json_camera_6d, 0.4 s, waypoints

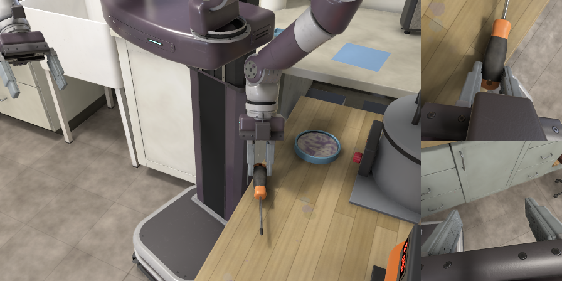R -373 -117 842, 43 90 -9, -68 26 -69, 94. L 111 65 875, 0 97 25, -100 -1 4, 30. Camera 1501, -2 -77 -63
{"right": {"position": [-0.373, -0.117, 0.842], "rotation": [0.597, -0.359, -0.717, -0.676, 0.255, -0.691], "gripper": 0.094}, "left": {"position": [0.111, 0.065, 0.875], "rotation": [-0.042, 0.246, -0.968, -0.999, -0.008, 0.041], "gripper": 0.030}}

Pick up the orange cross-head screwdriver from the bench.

{"right": {"position": [-0.374, -0.117, 0.842], "rotation": [0.597, -0.360, -0.717, -0.676, 0.255, -0.691], "gripper": 0.094}, "left": {"position": [0.046, 0.062, 0.785], "rotation": [-0.434, 0.095, -0.896, -0.882, -0.247, 0.401], "gripper": 0.020}}
